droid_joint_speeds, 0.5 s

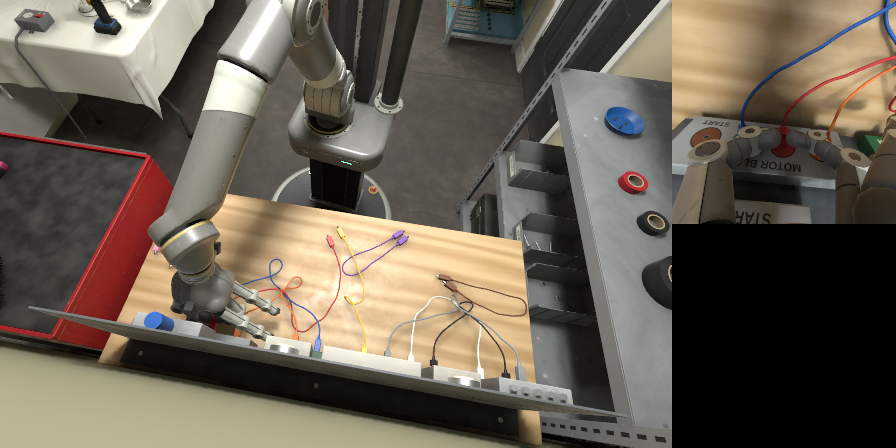R joints 1 26 -7 98 -1 46 -129, 692 -58 914, 30 3 -95, -20 98 -3, 5, tips 0 -16 159, 30 127 155, 0 13 160, -30 125 156. Torso joints 645. Base. Camera 760 216 1666, -45 -11 -89, -30 95 3

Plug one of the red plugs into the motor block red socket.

[-0.05, 0.05, -0.04, -0.08, -0.08, 0.10, 0.08, 1.00, 0.000, 0.000, 0.000, 0.000, 0.000, 0.000, 0.000, 0.000, 0.000, 0.000, 0.000, 0.000, 0.000, 0.000, 0.000, 0.000]
